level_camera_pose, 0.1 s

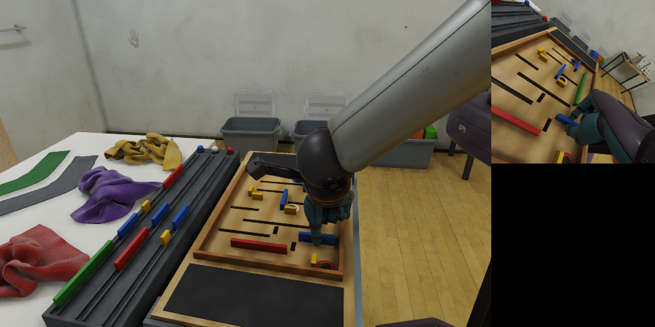R 109 401 484, -1 100 -3, 30 3 95, 0, tips 15 35 124, 16 54 126, 6 44 67, -10 42 60, -21 40 55. Base. Camera 481, -3 45 89, 100 6 0
R527600371499600497530503595000t500500500i500500500m500500500r500500500l500500500 B500500500

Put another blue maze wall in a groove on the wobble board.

Rt500498500i500501500r500499501
